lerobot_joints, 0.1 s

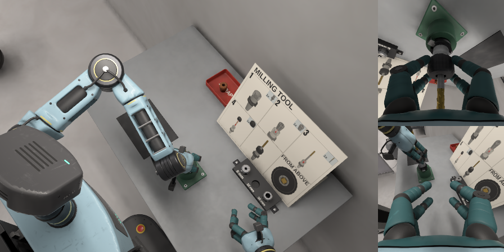R joints -18 37 27 124 -83 81 -145, 398 -251 201, 37 79 -50, 91 -42 0, 33, tips 18 -25 131, 19 24 131, -19 25 131, -19 -25 131. L joints 101 7 -115 112 -108 83 -134, 408 19 125, 40 22 -89, -48 87 0, 35, tips 19 25 129, 19 -26 130, -19 -22 130, -19 22 130. Torso joints 782. Base. Camera 169 -318 1189, 28 35 -89, 74 -67 -4
{"right_j1.pos": -17.8, "right_j2.pos": 37.4, "right_j3.pos": 27.4, "right_j4.pos": 123.8, "right_j5.pos": -82.6, "right_j6.pos": 81.2, "right_j7.pos": -145.0, "right_grip.pos": 30, "right_thumb_x.pos": 18.3, "right_thumb_y.pos": -24.7, "right_thumb_z.pos": 131.2, "right_index_x.pos": 18.6, "right_index_y.pos": 24.5, "right_index_z.pos": 131.2, "right_middle_x.pos": -18.6, "right_middle_y.pos": 24.7, "right_middle_z.pos": 131.0, "right_ring_x.pos": -18.6, "right_ring_y.pos": -24.7, "right_ring_z.pos": 131.1, "left_j1.pos": 101.4, "left_j2.pos": 7.3, "left_j3.pos": -115.1, "left_j4.pos": 111.5, "left_j5.pos": -108.4, "left_j6.pos": 83.0, "left_j7.pos": -133.8, "left_grip.pos": 32, "left_thumb_x.pos": 18.9, "left_thumb_y.pos": 25.4, "left_thumb_z.pos": 129.3, "left_index_x.pos": 18.6, "left_index_y.pos": -26.3, "left_index_z.pos": 130.4, "left_middle_x.pos": -18.6, "left_middle_y.pos": -22.3, "left_middle_z.pos": 129.9, "left_ring_x.pos": -18.6, "left_ring_y.pos": 21.7, "left_ring_z.pos": 129.8, "t1.pos": 782.0, "forward.pos": 0.0, "left.pos": 0.0, "turn_left.pos": 0.0}

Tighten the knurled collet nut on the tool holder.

{"right_j1.pos": -17.9, "right_j2.pos": 37.4, "right_j3.pos": 27.4, "right_j4.pos": 123.8, "right_j5.pos": -82.6, "right_j6.pos": 81.2, "right_j7.pos": -145.0, "right_grip.pos": 30, "right_thumb_x.pos": 18.2, "right_thumb_y.pos": -24.6, "right_thumb_z.pos": 131.1, "right_index_x.pos": 18.6, "right_index_y.pos": 24.4, "right_index_z.pos": 131.2, "right_middle_x.pos": -18.6, "right_middle_y.pos": 24.0, "right_middle_z.pos": 131.0, "right_ring_x.pos": -18.6, "right_ring_y.pos": -24.5, "right_ring_z.pos": 131.1, "left_j1.pos": 101.5, "left_j2.pos": 6.9, "left_j3.pos": -115.1, "left_j4.pos": 111.4, "left_j5.pos": -108.6, "left_j6.pos": 83.4, "left_j7.pos": -132.9, "left_grip.pos": 20, "left_thumb_x.pos": 19.9, "left_thumb_y.pos": 25.4, "left_thumb_z.pos": 129.3, "left_index_x.pos": 18.6, "left_index_y.pos": -27.3, "left_index_z.pos": 130.4, "left_middle_x.pos": -18.6, "left_middle_y.pos": -23.3, "left_middle_z.pos": 129.9, "left_ring_x.pos": -18.6, "left_ring_y.pos": 21.7, "left_ring_z.pos": 128.8, "t1.pos": 782.1, "forward.pos": 0.1, "left.pos": 0.1, "turn_left.pos": 0.0}
